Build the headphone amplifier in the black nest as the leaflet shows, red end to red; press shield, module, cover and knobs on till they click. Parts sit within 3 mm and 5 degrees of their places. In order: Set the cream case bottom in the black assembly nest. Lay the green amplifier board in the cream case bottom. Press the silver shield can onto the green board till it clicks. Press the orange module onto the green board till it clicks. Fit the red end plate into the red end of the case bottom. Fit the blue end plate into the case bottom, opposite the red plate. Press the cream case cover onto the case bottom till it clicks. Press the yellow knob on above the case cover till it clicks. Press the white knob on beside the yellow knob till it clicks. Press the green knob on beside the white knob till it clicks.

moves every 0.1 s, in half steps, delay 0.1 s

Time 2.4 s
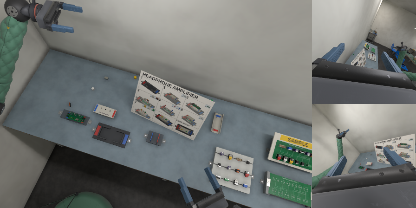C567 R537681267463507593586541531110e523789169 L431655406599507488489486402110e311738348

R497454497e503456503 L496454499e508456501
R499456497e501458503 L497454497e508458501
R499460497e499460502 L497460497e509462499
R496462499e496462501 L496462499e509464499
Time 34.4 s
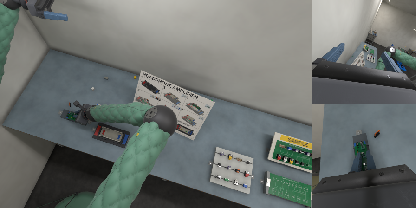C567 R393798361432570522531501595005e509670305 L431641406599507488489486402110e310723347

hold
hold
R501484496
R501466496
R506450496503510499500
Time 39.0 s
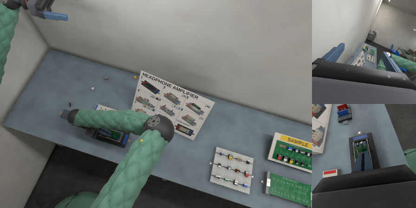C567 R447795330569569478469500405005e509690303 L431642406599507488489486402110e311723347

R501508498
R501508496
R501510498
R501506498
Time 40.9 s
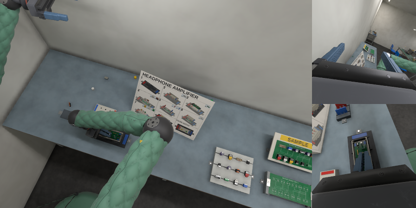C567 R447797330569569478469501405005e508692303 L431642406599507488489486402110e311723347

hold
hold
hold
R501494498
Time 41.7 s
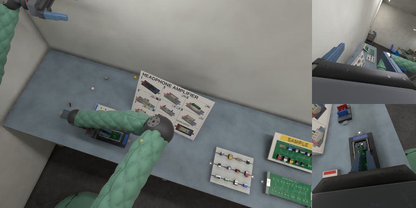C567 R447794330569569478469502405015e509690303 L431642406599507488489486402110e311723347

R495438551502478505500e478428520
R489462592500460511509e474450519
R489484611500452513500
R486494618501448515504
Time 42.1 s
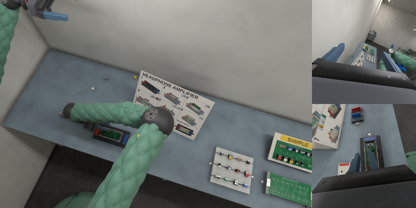C567 R445783340568572490484501401024e506674306 L430641406599507488489486402110e311723347

R486496620501446515500e481486512
R484498617499446515504e482488510
R484498617497446514500e482496510
R483498615495446513505e487506508
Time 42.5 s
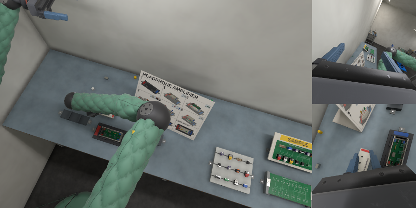C567 R442782366560579514523500403032e502668308 L431641406599507488489486402110e311723347

R483496617495446515500e485506507
R481498614495446515504e484514509
R482498612493446513500e482524510
R484496613492446512504e476524513
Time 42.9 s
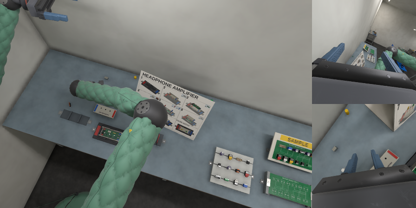C567 R438783391543585530558499418041e500668309 L430642406599507488489486402110e311724347

R484504607490448511500e472538514
R484500607490448509503e462542518
R485518592491454507500e455560520
R489536574494464506500e451572519
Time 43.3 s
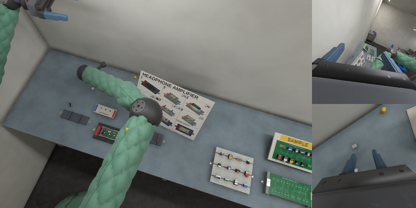C567 R434783415524590536585499447048e495671312 L430642406599507488489486402110e311723347

R492552546496476505500e454578516
R498558525499486504500e457570513
R499550508499492502500e466560507
R499532502
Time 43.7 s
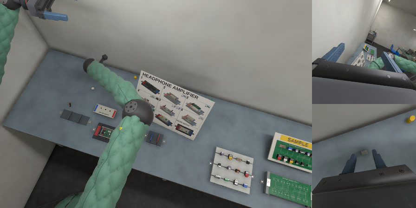C567 R433793427514593535593500464048e488681315 L430642406599507488489486402110e310723347

R501518496
R502508494
hold
hold
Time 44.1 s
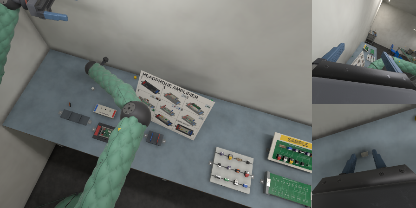C567 R432799428513593535594500465048e487685315 L430642406599507488489486402110e310723347

R503496499
hold
R501498498
R502510501
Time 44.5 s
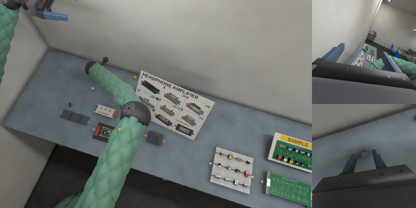C567 R433799428513593535594500465048e487685315 L430642406599507488489486402110e310723347

R504520506
R503520503
R500512500
hold
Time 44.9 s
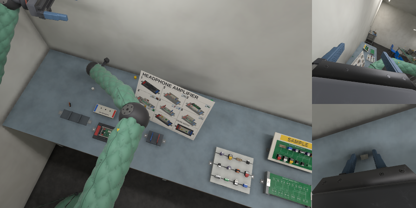C567 R433803429513593535594500465048e485689315 L430642406599507488489486402110e310723347

R501498496501500498463
hold
hold
R501496498
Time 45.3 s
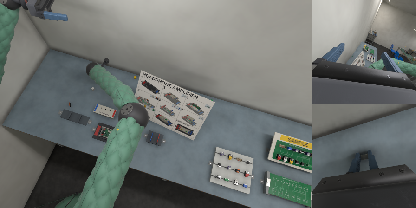C567 R433804429514593535594499465021e484689315 L430642406599507488489486402110e310723347

R501494498
R501480498
R501458496
R502428494e504476501
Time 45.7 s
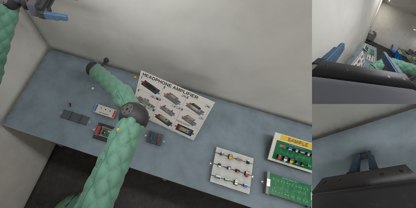C567 R433801430514593535594499465021e485689315 L430642406599507488489486402110e310723347

R502410488e511460500
R504408463e531452490
R510426429e550450479
R515456403499498502500e560464472
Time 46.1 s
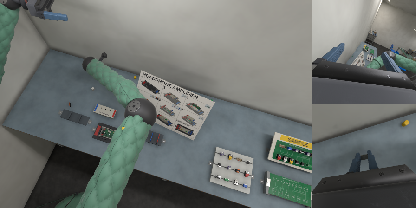C567 R433784424514592536594499465021e492676313 L430642406599507488489486402110e311723347

R516484389e562482469
R516498381e558490467
R516500381e554494468
R517502379498498499500e555494464
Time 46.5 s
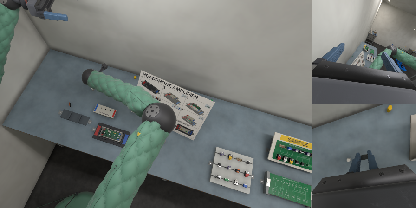C567 R436780401513592536594500466021e507666306 L431642406599507488489486402110e310723347

R516500381e550496465
R516502383e549500464
R516500381e547500463
R516500383498498499500
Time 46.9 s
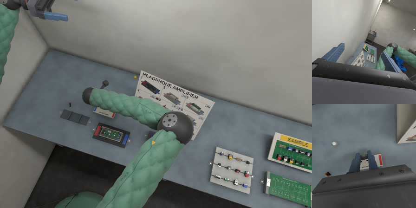C567 R440780376513592536594500467021e520663296 L431642406599507488489486402110e310723347

R515502378
R517502379
R515502384
R512516400500498500500
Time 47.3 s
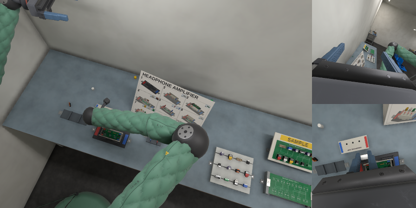C567 R443781351513592536595500468021e531662286 L431642406599507488489486402110e311723347

R509534420e529548472
R504548451e521572478 Le513500500
R502552482e505568493
R499548496e496544505
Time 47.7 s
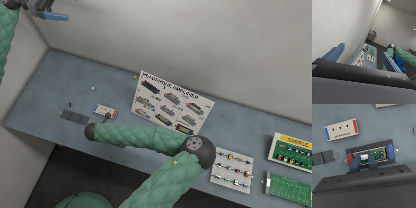C567 R445789337512593536595500469021e539671279 L431641405599507488489486402110e311723347

R498534499
R499520497
hold
R497498497
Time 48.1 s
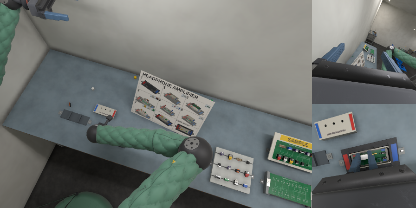C567 R445796337512592536595500469021e538678279 L431642406599507488489486402110e311723347

hold
R498498499
hold
hold
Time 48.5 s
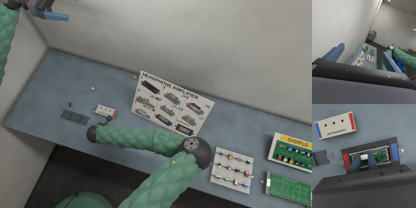C567 R445796337512592536595500469021e538678279 L431642406599507488489486402110e311723347

hold
hold
R496496499
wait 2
R499498497
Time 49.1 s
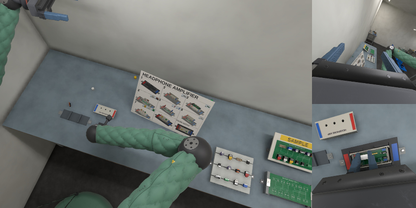C567 R445796337512592536595500469021e538678280 L431642406599507488489486402110e311723347

hold
R499500497
R501504498497500501500
R501508498
R498508499
R498510499
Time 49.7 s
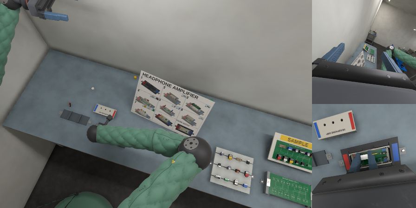C567 R445797337512593535595500469021e538678279 L431642406599507488489486402110e311723347

R499510497
R499508497
R499508497
R498510499
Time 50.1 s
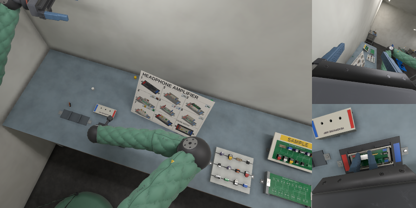C567 R445799337512593535595500469021e537680280 L431642406599507488489486402110e311723347

R500514500
R500516500
hold
hold
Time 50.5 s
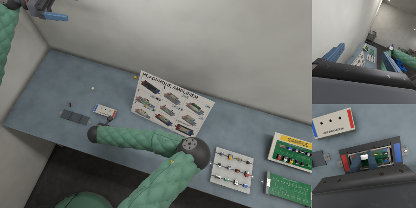C567 R445799338512593535595500469021e537680280 L431641405599507488489486402110e311723347

R499510497
R499506497
R499502497
R497498497500500500510
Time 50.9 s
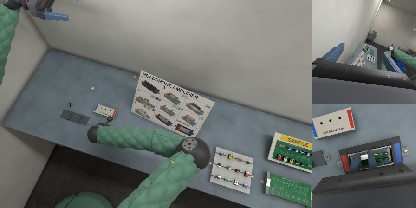C567 R445800338512593535595500469021e537680280 L431642406599507488489486402110e311723347

hold
hold
hold
R499494497
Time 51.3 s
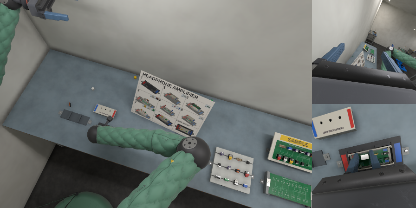C567 R445800337512593535595500469031e537681280 L431642406599507488489486402110e311723347

R499482497
R498466499
R498442499
R492426504500504500503
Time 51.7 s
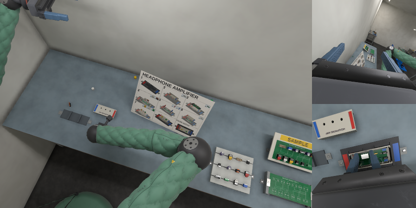C567 R445796337512593535595500469031e538678279 L431642406599507488489486402110e311723347

R467432522503516499500
R437452540505528498505e439492566
R416476551506534496500
R410490558506538496503
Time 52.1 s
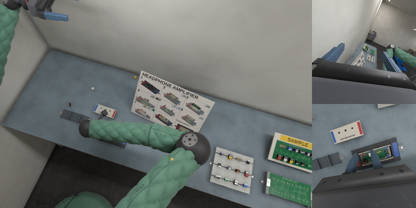C567 R438784342516592536591500459036e533673285 L431641405599507488489486402110e311723347

R411498556506538496500
R411496556506540496500
R413496554506540496500e389536569
R414496553506538496505e387534562
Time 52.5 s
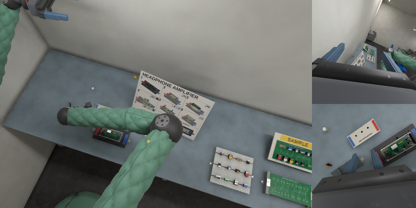C567 R419783355529590532575499434039e512679302 L431642406599507488489486402110e311723347

R414496553506538496500e383536557
R411498554506538496503e380538551
R413496554505538493500
R414498553505538493500
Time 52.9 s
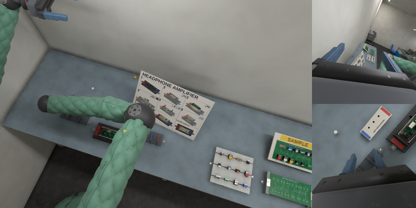C567 R400783367541588525553500415047e488685314 L430642406599507488489486402110e311723347

R423510545504534495500
R434526538503530497500
R455542527503522497500
R476550515503512499503e437542504
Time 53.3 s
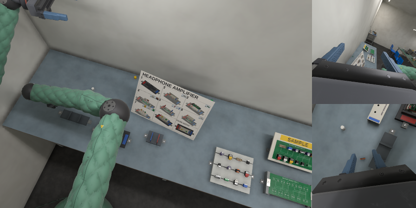C567 R383786378550586515530499404047e464693321 L430642406599507488489486402110e311723347

R492546506e460538499
R497534501e473532497
R501520496
hold
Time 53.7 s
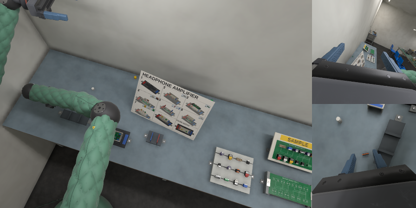C567 R380795380551585512524500403050e456700321 L431642406599507488489486402110e311723347

R501498498
hold
hold
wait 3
R503496497
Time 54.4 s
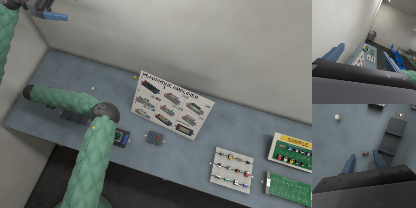C567 R379797380551585513525500403050e456700320 L430642406599507488489486402110e311723347

R506496496
hold
hold
hold
R507506498501500498500
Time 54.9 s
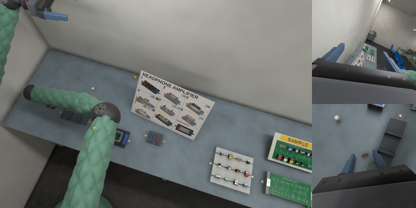C567 R380797380551585513525500403050e457700320 L430642406599507488489486402110e311723347

R513512500
R513516500
R509514499500502500500
R505512498
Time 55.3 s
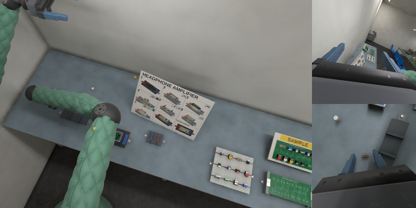C567 R382799380552585513524500403050e457701320 L430642406599507488489486402110e311723347

R501506496500500500500
hold
hold
R501498498500500500462
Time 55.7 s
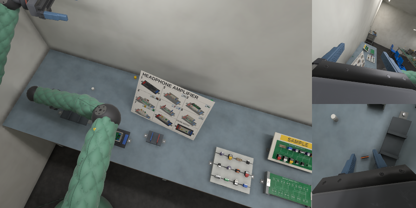C567 R382801380552584513524500403050e457703320 L430642406599507488489486402110e311723347

hold
hold
hold
hold
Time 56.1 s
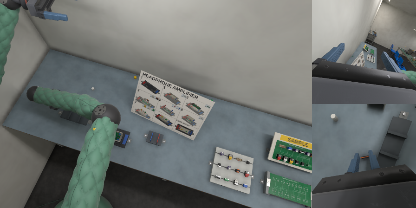C567 R382801380552584513524500403022e456703320 L430642406599507488489486402110e311723347

hold
R501494496
R501480496
R503460499
R503434499
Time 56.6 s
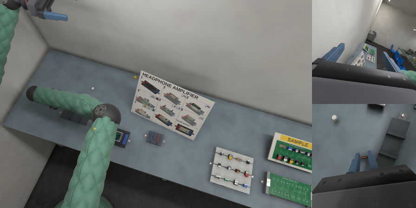C567 R382799380552584513524500403023e457702320 L430642406599507488489486402110e311723347

R506414494500498500500e514456507
R526412481500490500500e537444504
R549420468500480500500
R575448454500472500500
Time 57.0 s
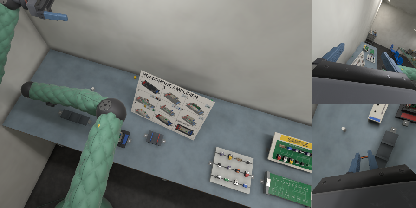C567 R386783378551584516529500404023e463692321 L430642406599507488489486402110e311723347

R587480444498466499500
R593496441498464499500
R593498439498464499500e604468462
R591498441500464500500
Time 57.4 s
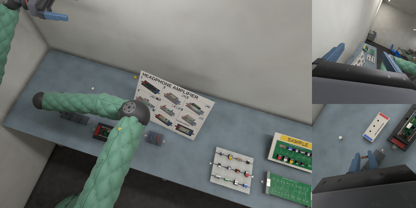C567 R404778367545585528552500415023e486683315 L431642406599507488489486402110e311723347

R591498441500462500500
R591498441498462499500
R591498441498464499500
R591498439500464500500e598468432
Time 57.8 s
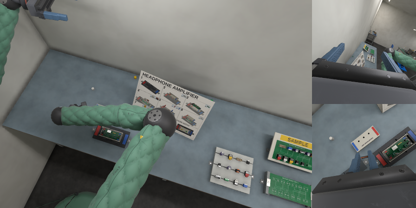C567 R423778354536585539574499433023e509675305 L430642406599507488489486402110e311723347

R591498439500464500500e601470423
R589496440500464500500e598476413
R589500440500464500500e596480406
R571518449498470499500e587524408
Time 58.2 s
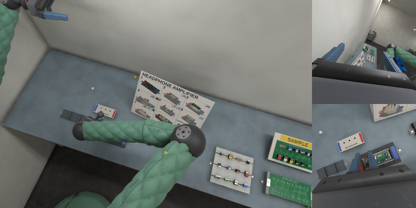C567 R443778342524584548590500456023e531668287 L431642406599507488489486402110e311723347

R553532463500478500500e564544425 Le513498500
R532554475500486500500e532556458
R511550493e510556482
R498546499e503564491
